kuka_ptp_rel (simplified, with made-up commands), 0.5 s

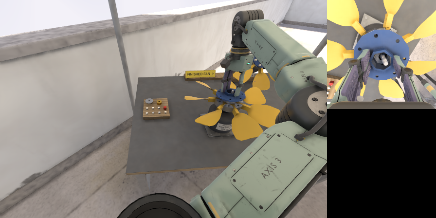R joints 68 112 -86 67 -75 112 -114, 693 -335 224, -17 -7 -98, -89 -41 18, 45. Torso joints 604. Base. Camera 238 -6 558, 72 -5 -69, -7 -100 0

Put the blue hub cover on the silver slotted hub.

PTP_REL {A1 0.64, A2 -0.41, A3 -0.05, A4 1.03, A5 -0.11, A6 -0.50, A7 0.31}
GRIP(35.5)
